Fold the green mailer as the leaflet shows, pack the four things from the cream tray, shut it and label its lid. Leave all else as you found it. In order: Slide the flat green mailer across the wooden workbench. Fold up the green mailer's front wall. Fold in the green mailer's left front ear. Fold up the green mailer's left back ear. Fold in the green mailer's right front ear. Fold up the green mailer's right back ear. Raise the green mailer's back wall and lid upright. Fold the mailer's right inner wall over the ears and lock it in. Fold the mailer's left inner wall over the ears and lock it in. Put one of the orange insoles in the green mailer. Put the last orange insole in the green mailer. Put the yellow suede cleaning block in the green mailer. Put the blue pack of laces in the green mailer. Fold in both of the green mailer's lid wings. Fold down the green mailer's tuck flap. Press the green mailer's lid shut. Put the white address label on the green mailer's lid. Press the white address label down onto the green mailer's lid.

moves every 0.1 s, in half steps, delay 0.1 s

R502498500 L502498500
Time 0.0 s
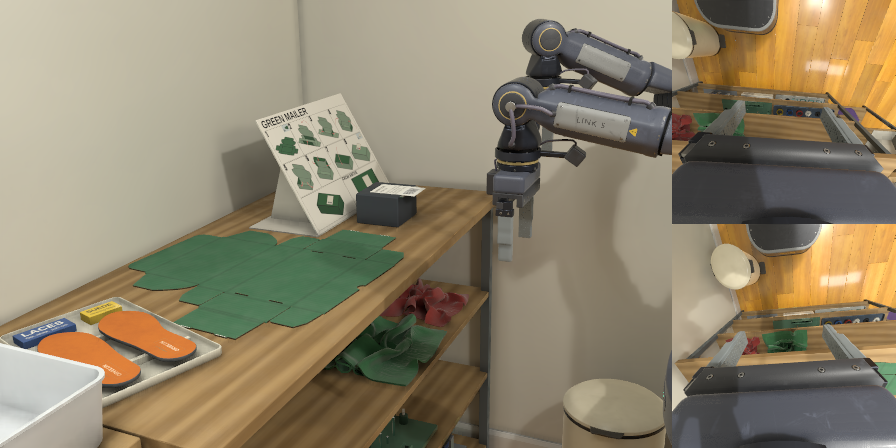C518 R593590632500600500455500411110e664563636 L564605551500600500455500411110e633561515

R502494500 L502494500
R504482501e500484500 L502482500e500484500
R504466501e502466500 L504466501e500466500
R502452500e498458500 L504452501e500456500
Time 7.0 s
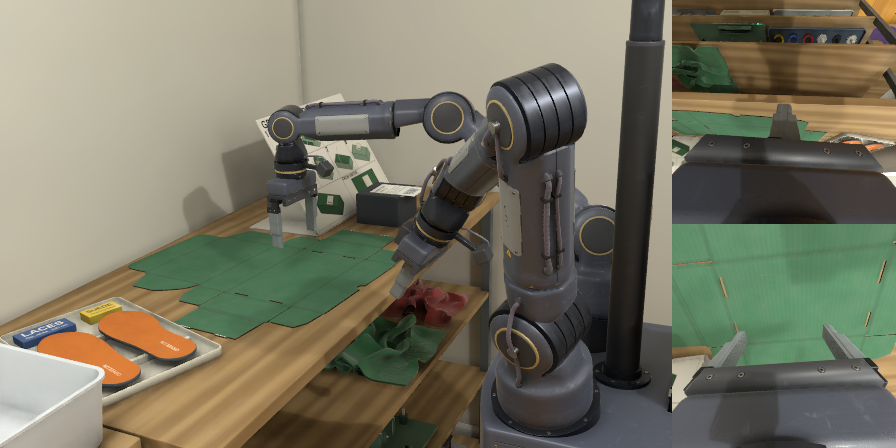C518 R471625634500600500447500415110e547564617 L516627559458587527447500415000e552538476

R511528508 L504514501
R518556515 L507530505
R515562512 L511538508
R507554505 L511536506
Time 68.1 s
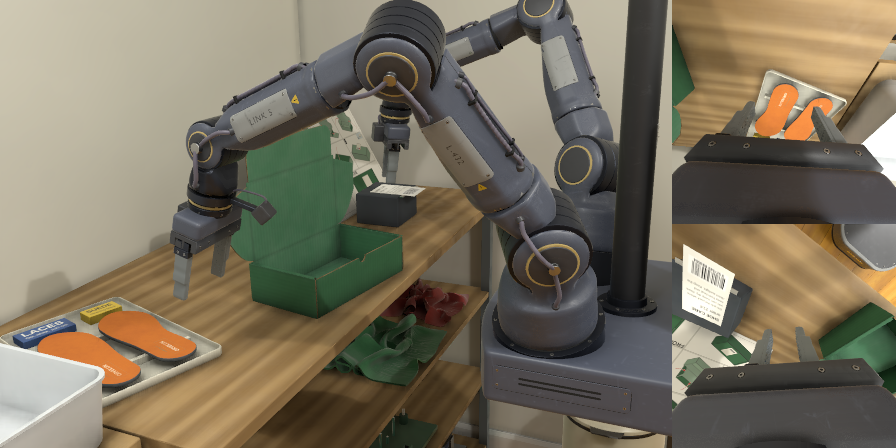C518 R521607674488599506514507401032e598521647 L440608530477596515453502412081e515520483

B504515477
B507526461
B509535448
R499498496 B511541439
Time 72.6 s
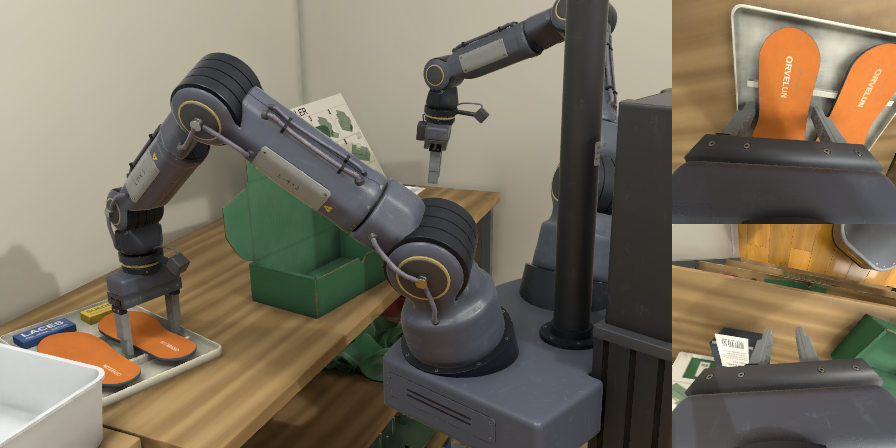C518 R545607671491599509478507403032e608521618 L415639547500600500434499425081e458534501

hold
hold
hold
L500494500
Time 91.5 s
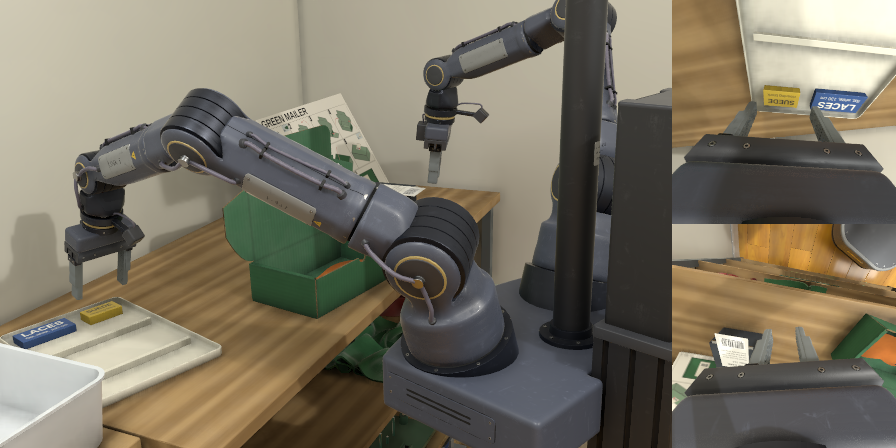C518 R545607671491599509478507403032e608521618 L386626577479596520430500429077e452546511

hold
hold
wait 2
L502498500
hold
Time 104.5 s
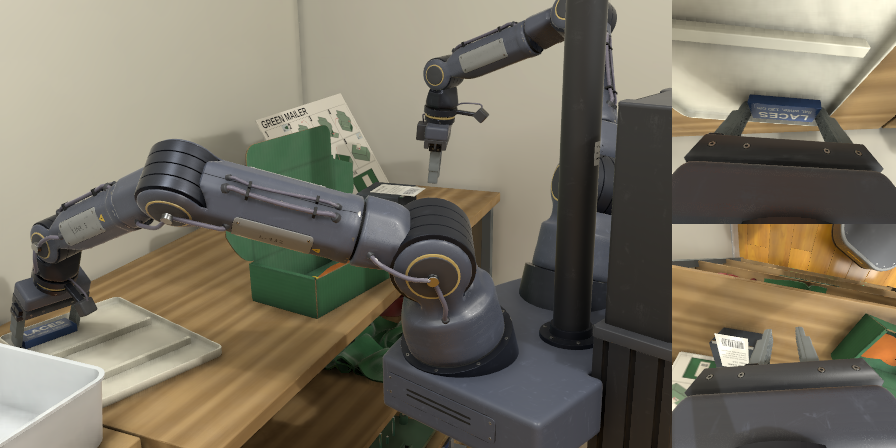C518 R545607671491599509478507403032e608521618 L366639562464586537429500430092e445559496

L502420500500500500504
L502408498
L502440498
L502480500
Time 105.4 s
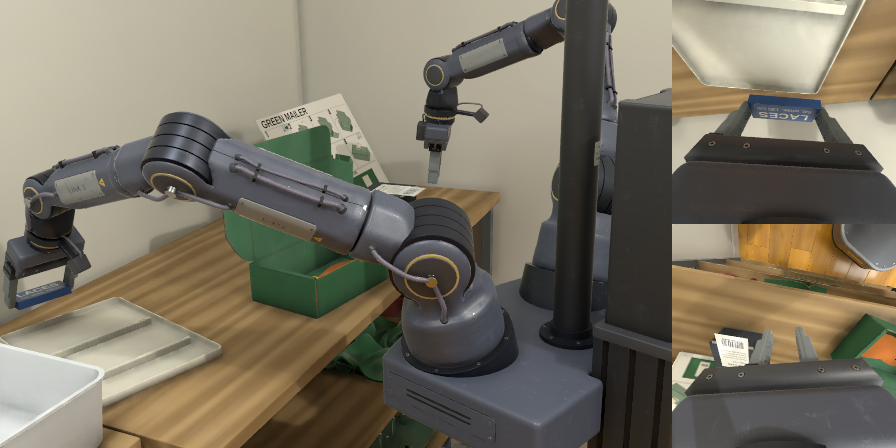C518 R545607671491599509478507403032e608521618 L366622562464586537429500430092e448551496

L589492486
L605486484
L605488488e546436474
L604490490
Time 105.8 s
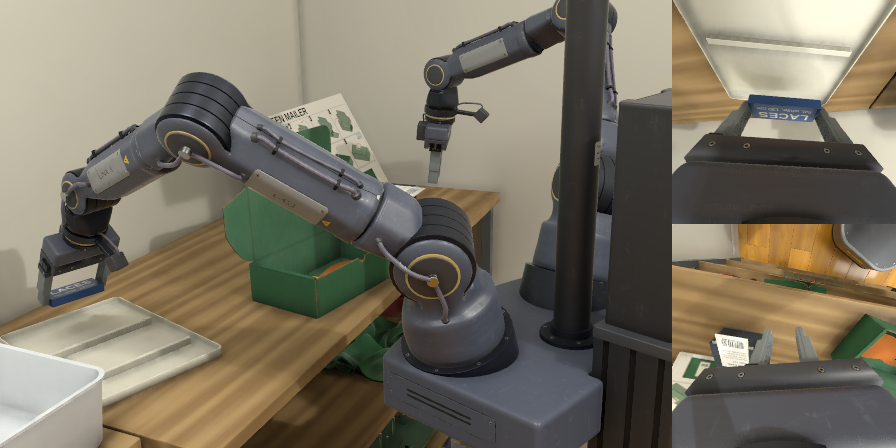C518 R545607671491599509478507403032e608521618 L383620560463585537429500429092e455538490

L604490490
L604488494
L601488498
L601488502
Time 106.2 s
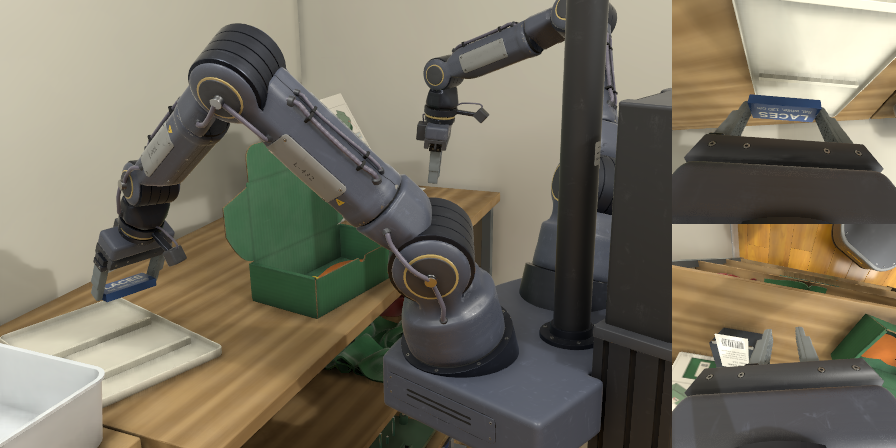C518 R545607671491599509478507403032e608521618 L406618558463585537429500429092e467524487

L604488504
L606488508
L603488514
L602488524
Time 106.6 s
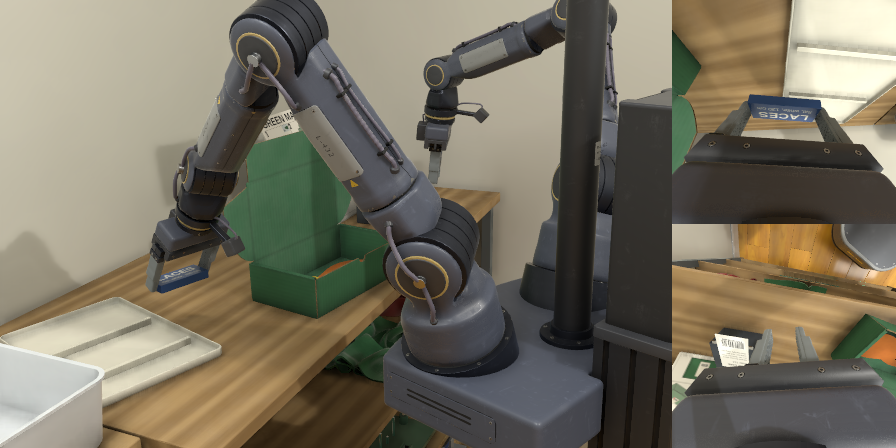C518 R545607671491599509478507403032e608521618 L428616560463585537429500430092e480514489

L599490530
L594492537e518490513
L593492545
L586492552500498500500
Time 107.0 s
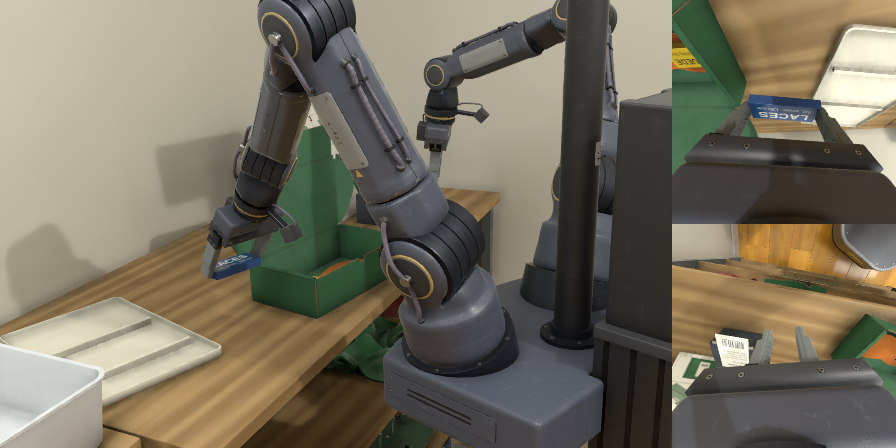C518 R545607671491599509478507403032e608521618 L450614567463586537429500430092e488510491

L583494560500496500500
L578496565500496498500
L573498571500496498500
L571500574502494500500
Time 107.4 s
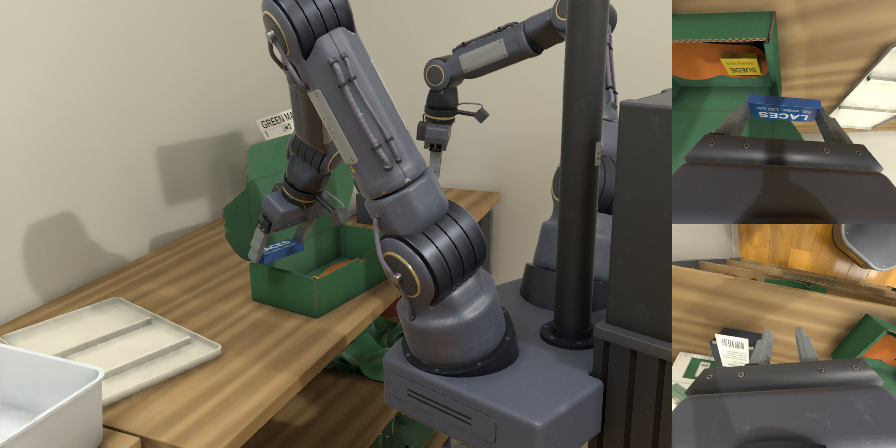C518 R545607671491599509478507403032e608521618 L467613581463586535431500428092e488510500

L570500576502494500500
L564502575500494500500
L562504577500494500500
L562506577502494500500
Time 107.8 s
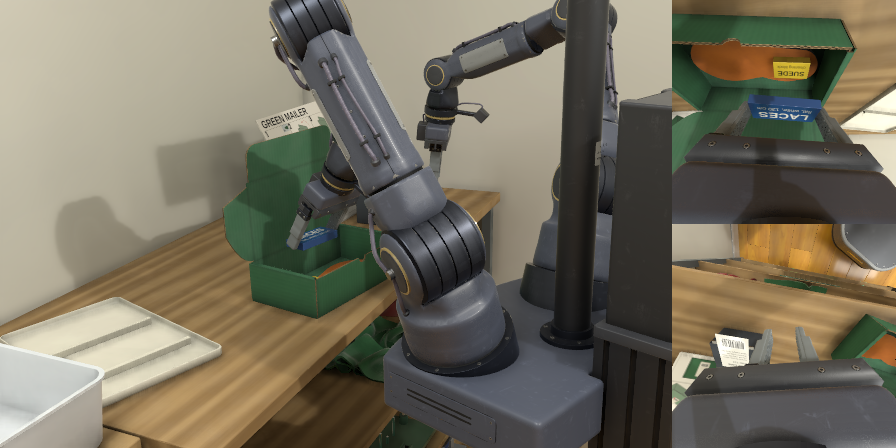C518 R545607671491599510478507403032e608521618 L480613596461586534434500425092e488512518

L560510577502496500500e517532585
L559520573500496500500e519536585
L552532564500496500500e523538580
L531552537502496500500
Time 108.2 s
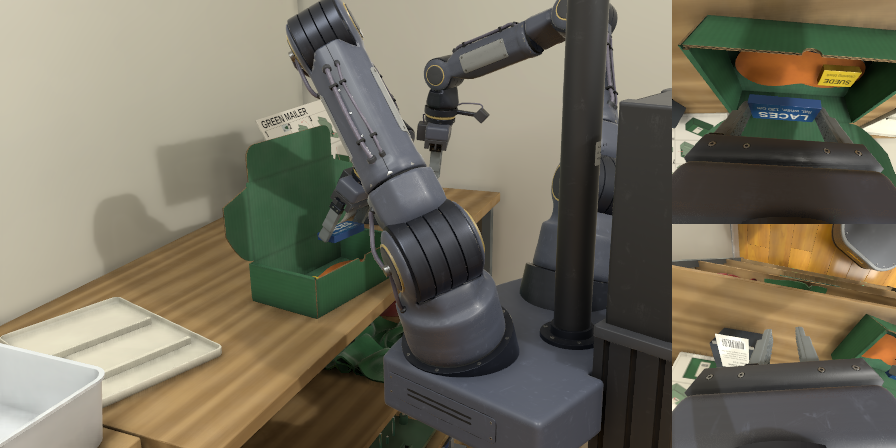C518 R545607671491599509478507403032e608521618 L495617615459586532438499422092e492519537

L509570511
L498566498
L499554496
L499542496
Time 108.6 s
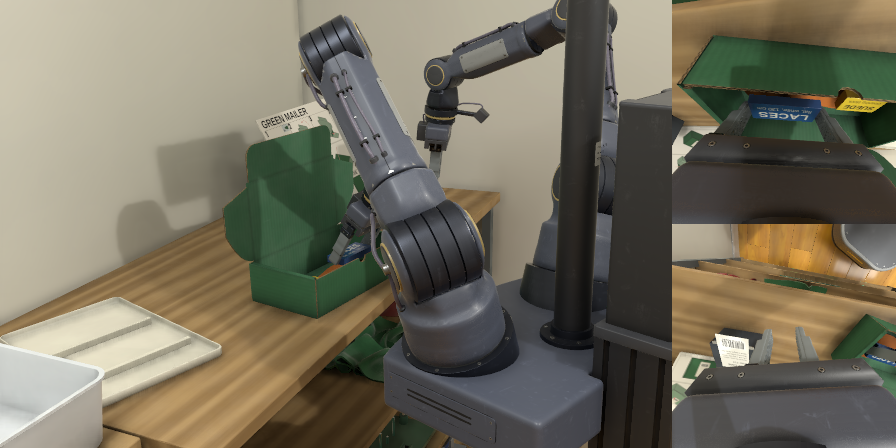C518 R545607671491599509478507403032e608521618 L498631619459585532439500421092e496526549

L500532498
L500516498
hold
hold
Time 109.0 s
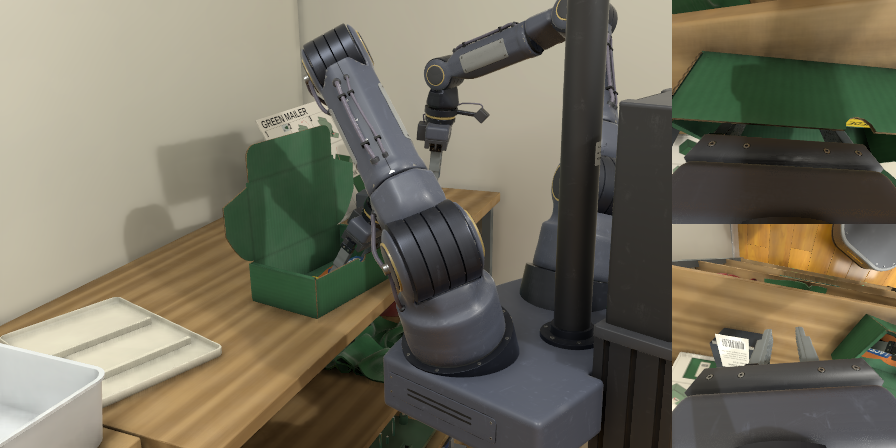C518 R546607671491599509478507403032e608521618 L498637619459585532439500421092e496529553

hold
hold
L499498496
L497498494
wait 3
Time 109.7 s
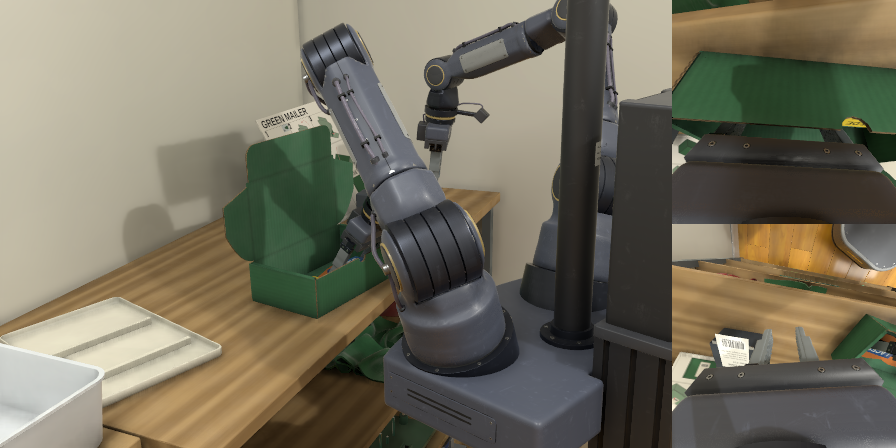C518 R546607671491599509478507403032e608521618 L497637618459585532439500421092e496529553

R469490492492476513500 L500498498500500500512
R437482485486454526500 L500490498
R429480484484446530500 L502454498
R428478482484444532500 L501416494500500500497
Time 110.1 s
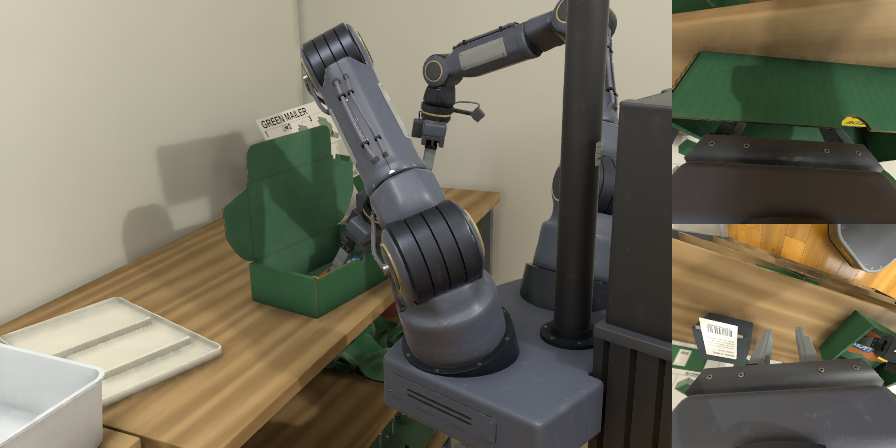C518 R539605670480598502495501400032e608524621 L497636618459585532439500421092e496529552

R428478482484446532500 L495406481500500500489e486458440
R426478482482446532500 L486410468500500500474e481458431
R428478482484446532500 L472424452500502500500
R428478482484446532500 L462434438498506500470
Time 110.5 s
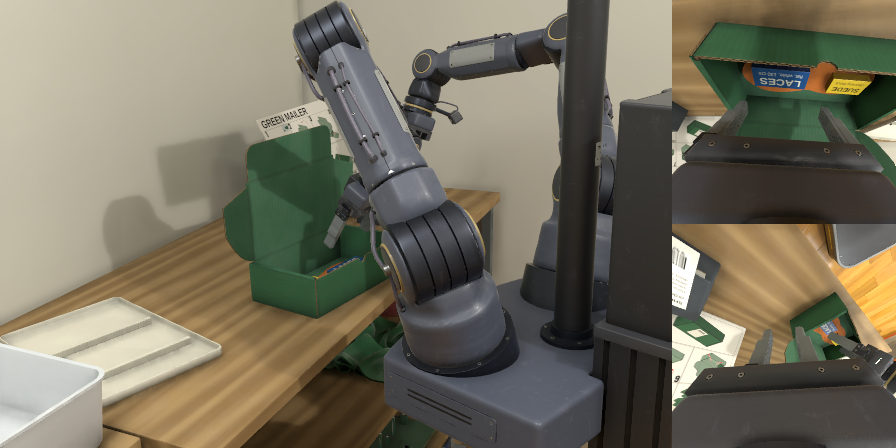C518 R523601666462589476537491408032e606535632 L496617615459585532439500421097e494520539

R430480482484448530500 L455436431490528499500
R437482485486454526500 L455440433484552496465
R451486487489464521500 L454440437482560496500e464486380
R467490489492474515500 L456440441482560498477e474496396
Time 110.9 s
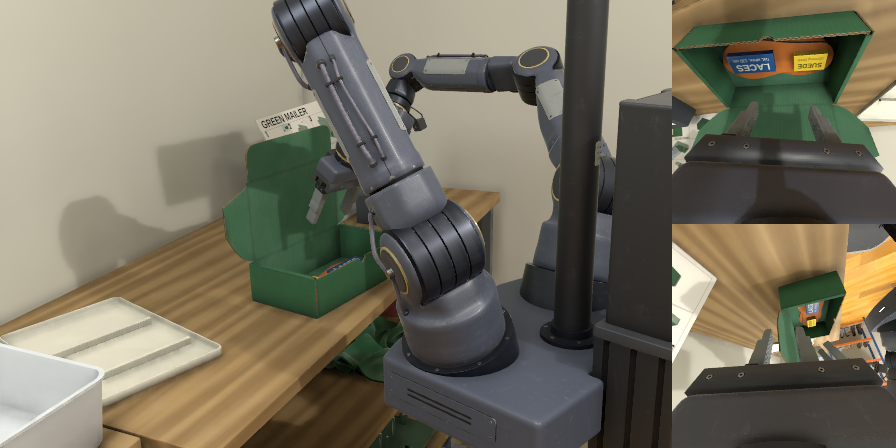C518 R508597664458576450571494430032e592551641 L487603602467588534423496436065e488512516

R483492494495486509500 L451438445482562498500e480502408
R494496497 L448438449482562496491e488504428
R500498498 L442438452482564496500
R500500498502500500500 L435438459482564498500
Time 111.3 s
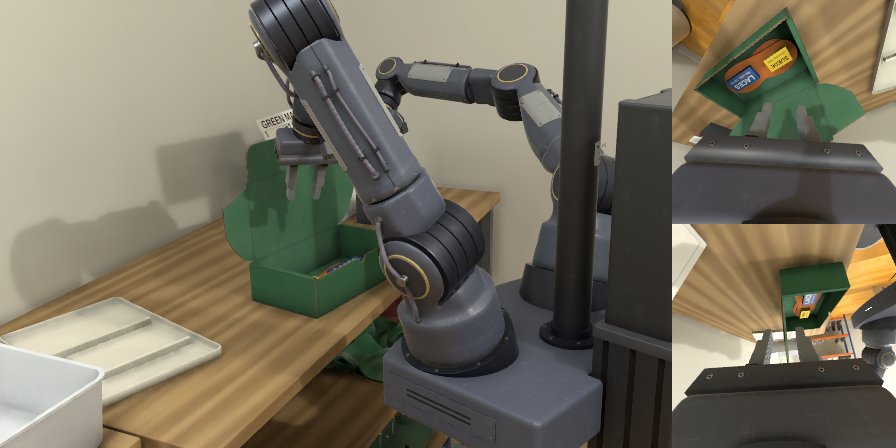C518 R503595663459570442580497440032e584557642 L476590590485593533403493477033e484511495

L421452471480564497500
L411470486480564495500
L411496500480562495500
L416522509482560498500
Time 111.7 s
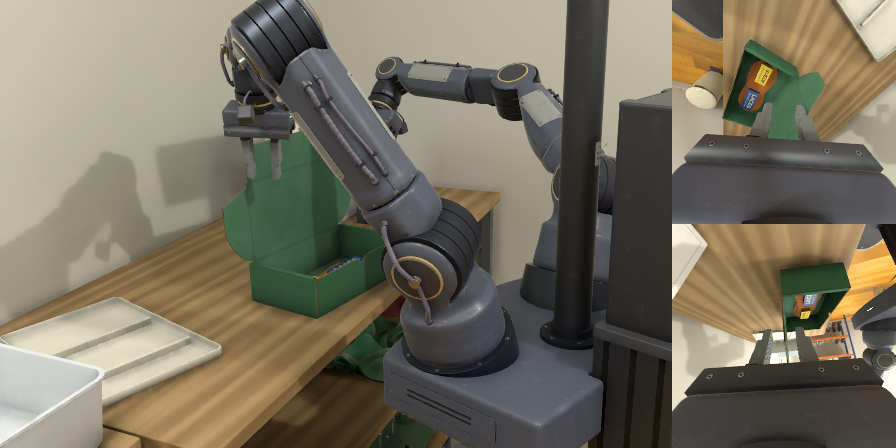C518 R503595663459571442580497440032e584557642 L460579583502597523404496526033e477516494

L438532510486548500500
L459528506490532501500
L479516503496518501500
hold
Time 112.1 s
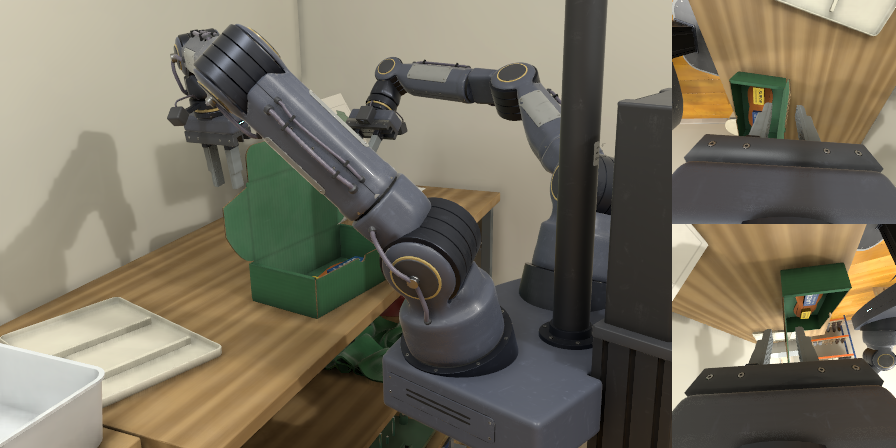C518 R503596663459571442580497440032e584557642 L446584585510599511419502559033e465526505

hold
L502498498500500500500
hold
R499504494 L502506500
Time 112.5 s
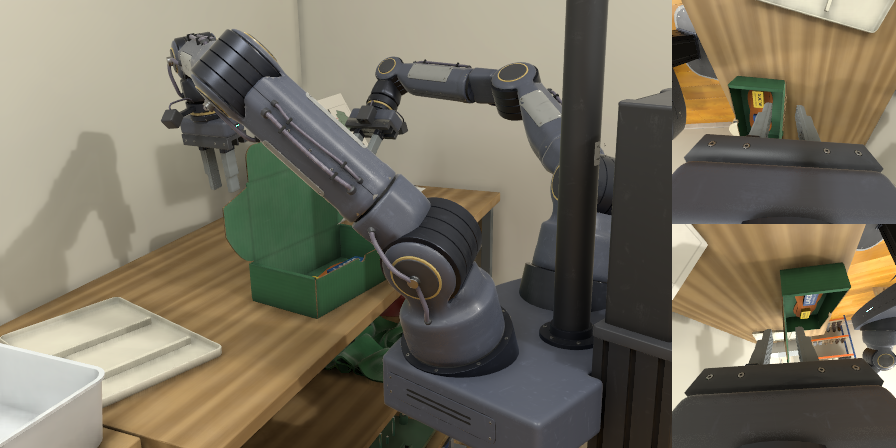C518 R503595663459571442580497440032e584557642 L445585586510599510421502561033e465527505

R491520481 L501528504498498500500
R482534469498500500500 L503550508e480522513
R478540467 L507556509
R480534469500500500467 L505548505500500498467
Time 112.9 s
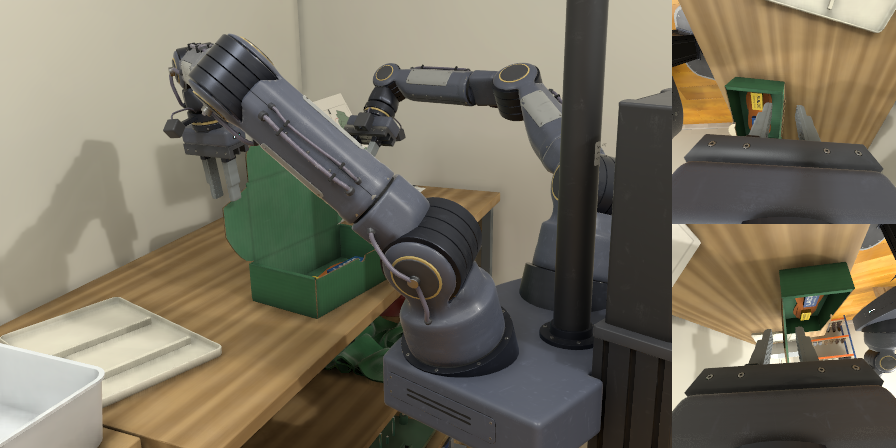C518 R501600659459570442580497440032e585557643 L445591587510599509421503561033e463529507

R490516483 L504524501
L502506498
R502498498
hold
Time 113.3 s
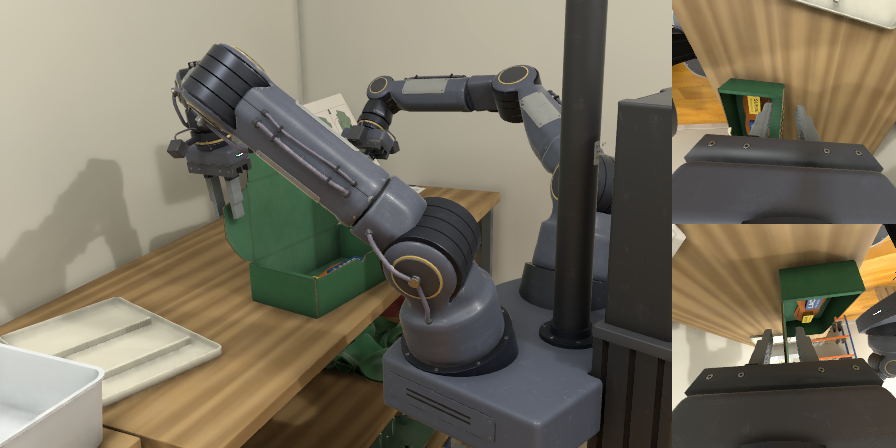C518 R498604655459570442580496440032e585558643 L446598588511599509421504561033e461531508

hold
hold
hold
R505498497502508500500 L505498497502492502500
